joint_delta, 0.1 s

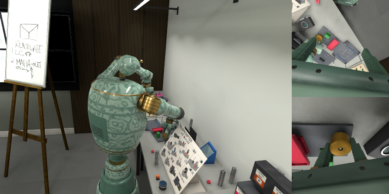R joints 69 11 -96 52 114 -88 -98, 483 -96 45, -25 6 -97, -26 -97 0, 44. L joints 127 18 -108 116 140 -85 114, 346 34 377, 0 0 -100, 0 100 0, 110. Torso joints 380. Base. Camera -738 -838 919, 73 59 -35, 64 -77 4

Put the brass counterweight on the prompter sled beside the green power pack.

R491490502480494506488490 L500500500501500500500500 B500500500
